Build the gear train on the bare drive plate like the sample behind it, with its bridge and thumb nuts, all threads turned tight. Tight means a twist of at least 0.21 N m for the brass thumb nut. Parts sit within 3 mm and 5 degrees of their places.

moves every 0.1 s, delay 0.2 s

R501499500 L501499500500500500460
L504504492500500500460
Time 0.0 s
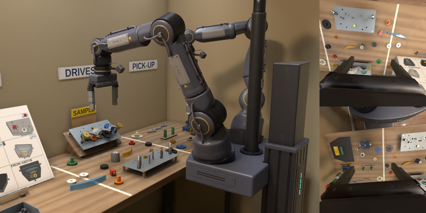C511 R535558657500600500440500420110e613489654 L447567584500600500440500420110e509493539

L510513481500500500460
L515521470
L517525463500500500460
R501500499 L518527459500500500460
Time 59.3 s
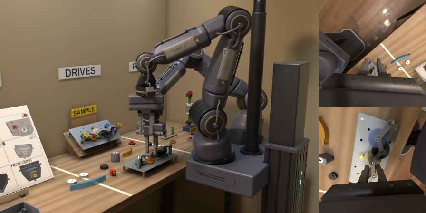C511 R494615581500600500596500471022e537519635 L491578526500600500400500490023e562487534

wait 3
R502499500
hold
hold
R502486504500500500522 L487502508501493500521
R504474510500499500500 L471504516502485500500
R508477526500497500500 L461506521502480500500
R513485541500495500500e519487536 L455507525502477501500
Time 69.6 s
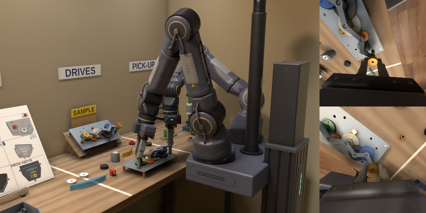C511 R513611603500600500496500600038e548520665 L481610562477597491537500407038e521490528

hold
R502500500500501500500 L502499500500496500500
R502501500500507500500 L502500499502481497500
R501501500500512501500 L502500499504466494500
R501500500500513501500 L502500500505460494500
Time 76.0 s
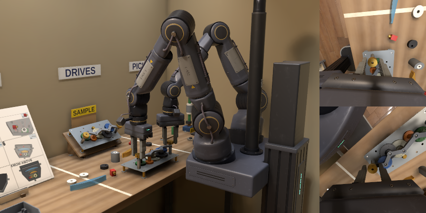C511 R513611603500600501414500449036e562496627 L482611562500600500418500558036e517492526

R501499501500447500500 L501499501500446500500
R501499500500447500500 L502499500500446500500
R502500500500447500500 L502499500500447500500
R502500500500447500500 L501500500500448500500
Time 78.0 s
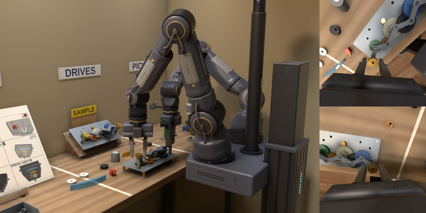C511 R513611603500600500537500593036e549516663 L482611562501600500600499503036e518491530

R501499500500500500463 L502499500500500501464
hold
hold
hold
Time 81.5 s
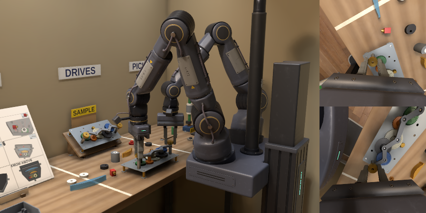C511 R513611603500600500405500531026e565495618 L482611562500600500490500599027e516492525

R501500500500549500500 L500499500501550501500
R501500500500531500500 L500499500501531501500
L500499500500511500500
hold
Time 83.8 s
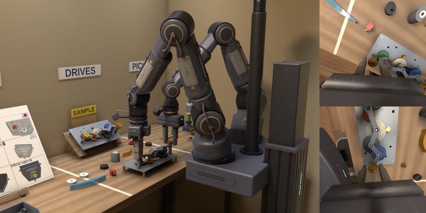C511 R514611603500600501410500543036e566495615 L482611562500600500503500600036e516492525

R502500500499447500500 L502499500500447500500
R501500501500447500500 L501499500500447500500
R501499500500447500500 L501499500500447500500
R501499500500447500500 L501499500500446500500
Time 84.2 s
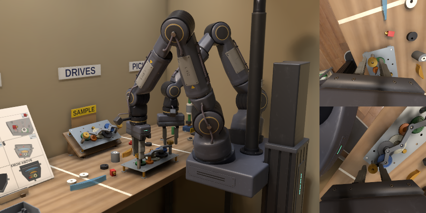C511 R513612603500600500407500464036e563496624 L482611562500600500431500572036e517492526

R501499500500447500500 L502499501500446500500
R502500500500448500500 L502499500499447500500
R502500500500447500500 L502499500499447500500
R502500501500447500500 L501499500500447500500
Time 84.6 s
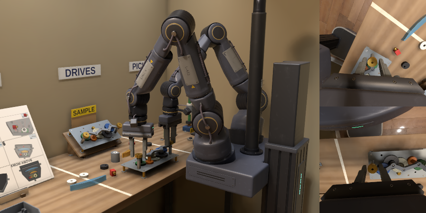C511 R513611603500600500461500408036e560497633 L482611562500600500400500500036e517492527

R501499500500448500500 L501500500500447500500
R501499500500447500500e492509523 L501500500500446500500
R501499500500447500500 L501499501500447500500
R501500501500446500500 L502499501500446500500
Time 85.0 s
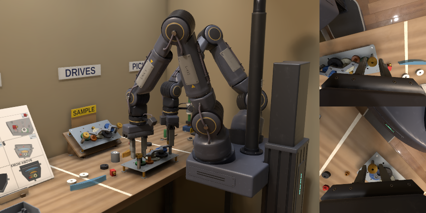C511 R513611603500600500538500408036e557501642 L482611562500600500430500428036e517491528

R502500500500447500500 L502499500500447500500
R502500500500447500500 L501499500500447500500
R501499500500448500500 L501499500500447500500
R501499500500447500500 L501499500500446500500
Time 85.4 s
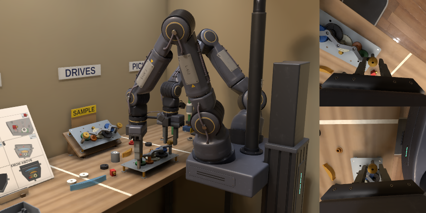C511 R514611603500600500593500464036e554505650 L482611562500600500503500400036e517491528

R501500500500447500500 L501499500500447500500
R501500500500448500500 L501499500500448500500
R501500500500446500500 L502500500500446500500
R501499500500447500500 L502500500499447500500
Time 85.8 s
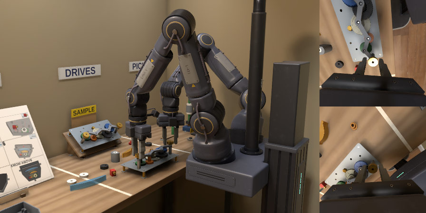C511 R513611603500600500586500551036e552510657 L482611562500600501581500441036e518491529

R502499500500447500500 L501499500499447500500
R502499500500462500500 L501499500500461500500
R501500500500483500500 L501499500500483501500
R501500500 L501499500500497501500
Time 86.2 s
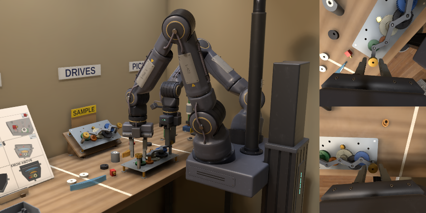C511 R514611603500600500540500592036e549515662 L482611562501600500600499500036e518490530

R501499501500500500464 L501499500500500500464
R501499501e499503503
hold
hold
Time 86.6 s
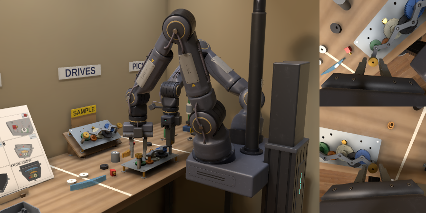C511 R513611603500600500537500593036e549516662 L482611562500600500600500503036e518490530

hold
hold
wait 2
R502500500500522500500 L500499501500522501500
R502500500500545500500 L500499501500545501500
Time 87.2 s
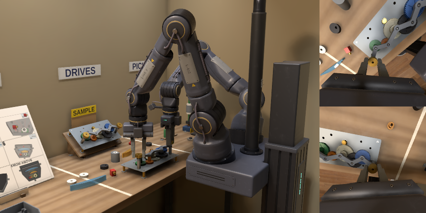C511 R513611603500600500537500593026e549516663 L482611562501600500600499503027e518490530

R502500500500552501500 L501499501501553500500
R502500500500552501500 L501499501501553500500
R502500500500553500500 L501499500500553501500
R502500500500553500500 L501499500500553501500
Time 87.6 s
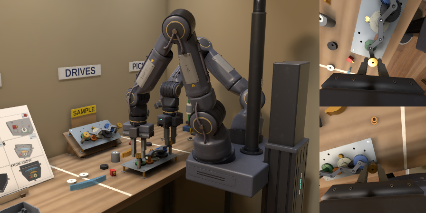C511 R513611603500600500585500553026e552510657 L482611562501600500583500444027e518491530

R502500500500552500500 L501499500500553500500
R502500500500552500500 L501499500500552500500
R501500500500553500500 L501499500500553500500
R501500500500553500500e505492485 L501499500500553500500
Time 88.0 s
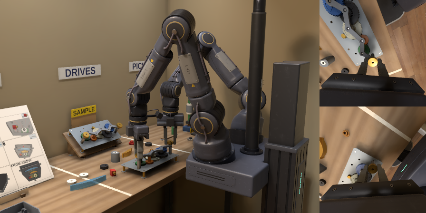C511 R513611603500600500597500476026e555505650 L482611562500600500516500401027e518491529

R501500500500553500500 L501499500500553500500
R501500500500554500500 L501499500500554500500
R501500500500553500500 L501499500500553500500
R501500500500553500500 L501499500500553500500e498502495
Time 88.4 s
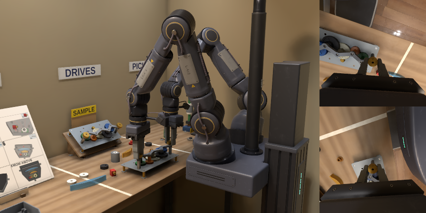C511 R513611603500600500541500409026e557501642 L482611562500600500433500426027e517491528

R501500500500552500500 L501499500500553500500
R501500500500553500500 L501499499500553500500
R501500500501553500500 L501499499500554500500
R501500500501553500500 L501499499500554500500
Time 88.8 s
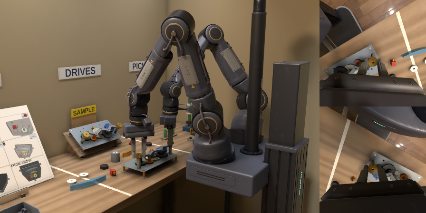C511 R513612603500600500473500404026e560498634 L482611562500600500401500486027e517492527

R501500500500553500500 L500499499500552500500
R502500500500553500500 L500499499500553500500
R502500500501552500500 L500499500500553500500
R502500500501553500500 L500499500500553500500
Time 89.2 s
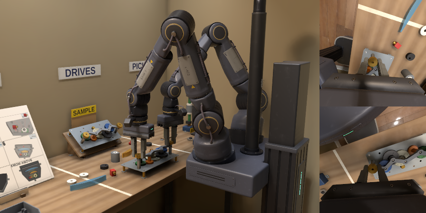C511 R513612603500600500411500453026e563496625 L482611562500600500422500562027e517492526

R502500500500553500500e505499482 L500499500500553501500
R502500500500552500500 L500499500500552501500
R502500500500552500500 L500499500500553501500
R502500500500548500500 L500499500500549501500
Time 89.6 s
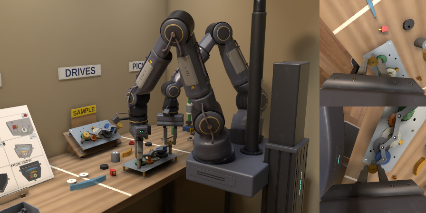C511 R513612603500600500409500541026e565495616 L482611562501600500501500600027e516492525

R502500500500530500500 L500499500500530501500
hold
L500499500500502500500
hold
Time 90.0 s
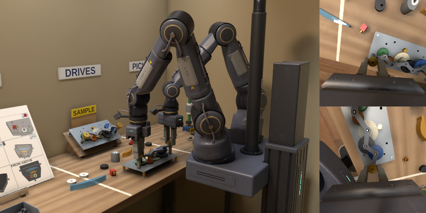C511 R513612603500600500437500578026e567496610 L482612562500600500546500589027e516492525

hold
L501499500500500500500
hold
hold
hold
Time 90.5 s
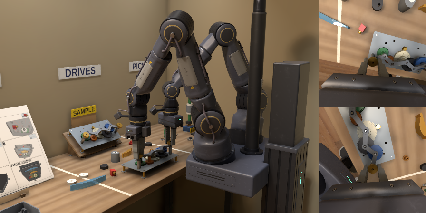C511 R513612603500600500437500578026e567496610 L482612562501600500547500588027e516493525

L501499500500500500500
hold
hold
hold
R502500500500500500510 L501499500500499500510
L501499500500499500509
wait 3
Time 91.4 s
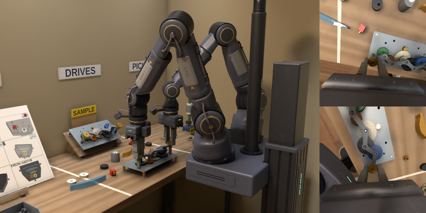C511 R513612603500600500437500578026e567496610 L482611562501600500548500588037e516493525

R501499500
hold
R501499501500486500500 L501499500500485501500
R501499501500465500500 L501499500500463501500
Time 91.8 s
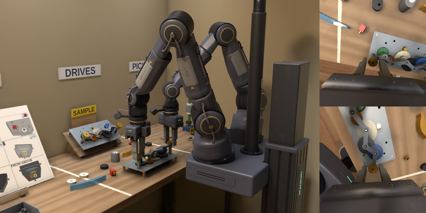C511 R514612603500600500435500576036e567496610 L482611562501600500544500590036e516493525

R501499500500452500500 L501500501500451500500
R501499500500448500500 L501500501500448500500
R501500500500446500500 L501499500500446500500
R501500500500447500500 L501499500500447500500
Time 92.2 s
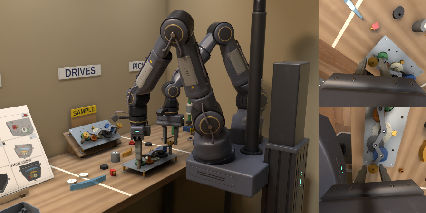C511 R514612603500600500403500524036e565495617 L482612562500600500483500599036e516492526

R501499500500448500500 L501499500500448500500
R501499500500447500500 L501499500499446500500
R501499500499447500500 L501499500499446500500
R502500501499447500500 L501499500500447500500
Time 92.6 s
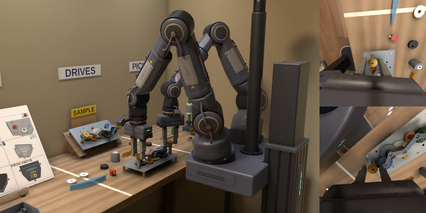C511 R513612603500600501415500447036e562496626 L482611562500600500417500556036e517492527

R502500501500447500500 L502499500500447500500
R502499500500448500500 L502499501500447500500
R501499500500448500500 L501499500500448500500
R501500500500447500500 L501499500500447500500
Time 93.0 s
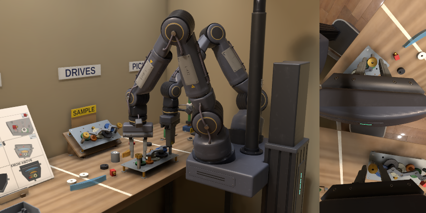C511 R514612603500600500479500402036e560498635 L482611562500600500402500480036e517491527

R501500500500447500500e492510521 L501499501500447500500
R501499500500446500500 L502500500499446500500
R501499500500446500500 L501500500499446500500
R501500500500447500500 L501499500500446500500
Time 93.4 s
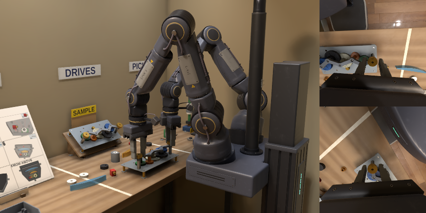C511 R513612603500600500556500417036e557502644 L482612562500600500446500416036e517491528

R502500500500447500500 L501499500500446500500
R501499500500448500500 L502499500500448500500
R501499500500447500500 L502499500500447500500
R501500500500447500500 L501499500500446500500
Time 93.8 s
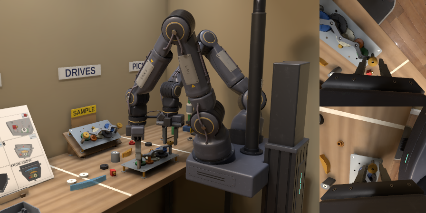C511 R513612603500600500600500493036e554506651 L482611562500600500533500406036e518491529

R502500500500447500500 L501499501500447500500
R502500500500446500500 L501500501500447500500
R501499500500448500500e492516517 L501500500499448500500
R501499500500448500500 L502499500499448500500
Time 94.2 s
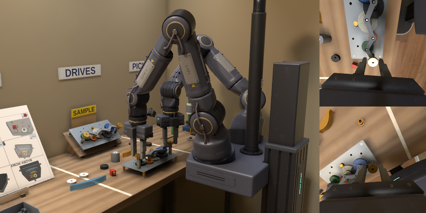C511 R514612603500600500580500560036e551512658 L482612562500600500586500450036e518491530

R501500501500460500500 L502499500500460501500
R501500500500483500500 L501499500500483501500
L501499500500496500500
R501499500499501500464 L501499500500500500464
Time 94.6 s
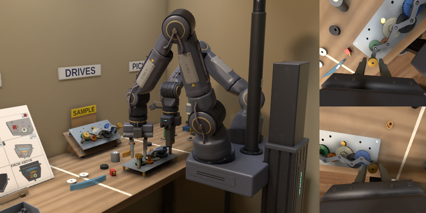C511 R513612603500600501537499593036e548517662 L482612562500600500600500502036e518490530

hold
R502499500500500500500
hold
hold
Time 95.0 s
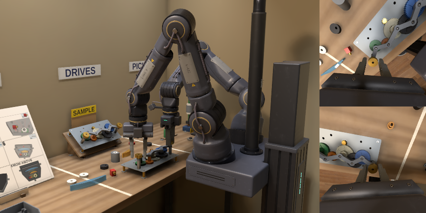C511 R513612603500600500538500593027e549517663 L482611562500600500600500502031e518490530

hold
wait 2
R502500500500522500500 L500499500500522500500
R502500500500545500500 L500499500500544500500
R502500500500553500500 L501499500500553500500
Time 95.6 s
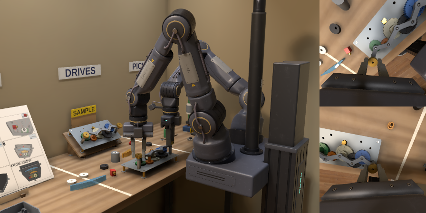C511 R513612603500600500541500591026e549515662 L482611562500600500600500498027e518490530

R502500500500553500500 L501499500500553500500
R502500500500554500500 L501499500500553500500
R502500500500554500500 L501499500500554500500
R502500500501553500500 L501499500500554500500
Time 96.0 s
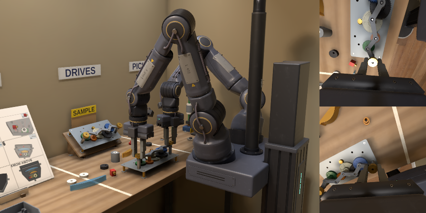C511 R513612603500600500593500536026e552509655 L482612562500600500570500428027e518491530

R502500500501554500500 L501499500500554500500
R502500500500554500500 L501499500500553500500
R501500500500554500500e505491485 L501499500500554500500
R501500500500554500500 L501499500500554500500
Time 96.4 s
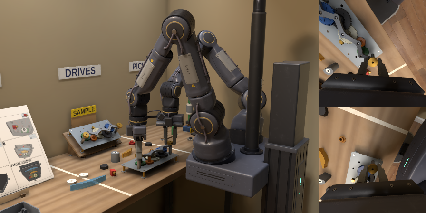C511 R513612603500600500591500457026e555504648 L482612562500600500497500400027e517491529

R501500500500553500500 L501499500500553500500
R501500500500552500500 L501499500500552500500
R501500500500552500500 L501499500500552500500
R501500500500553500500 L501499500500553500500
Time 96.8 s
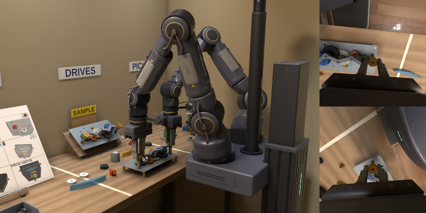C511 R513612603500600500531500405026e558500640 L482612562500600500426500433027e517491528

R501500500501553500500 L501499500500554500500e498503495
R501500500501553500500 L501499500500554500500
R501500500501553500500 L501499500500553500500
R501500500501553500500 L501499500500553500500
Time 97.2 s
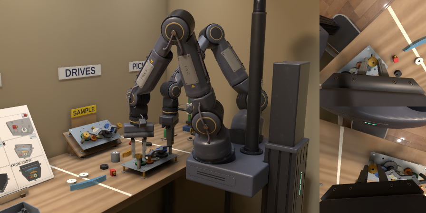C511 R513612603500600500454500411026e560497632 L482612562500600500400500507027e517492527

R502500500501553500500 L500499500500554500500
R502500500500553500500 L500499500500554500500
R502500500500552500500e506498482 L500499500500552500500
R502500500501552500500 L500499500500552500500
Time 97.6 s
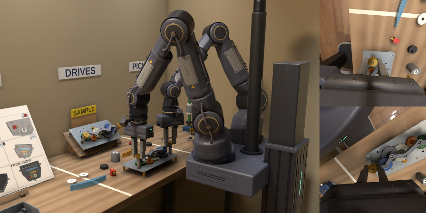C511 R513612603500600500404500472026e563496622 L482612562500600500436500577027e516492526

R502500500501553500500 L500499500500553501500
R502500500500553500500 L500499500500553501500
R502500500500550500500 L500499500500550501500
R502500500500531500500 L500499500500532501500
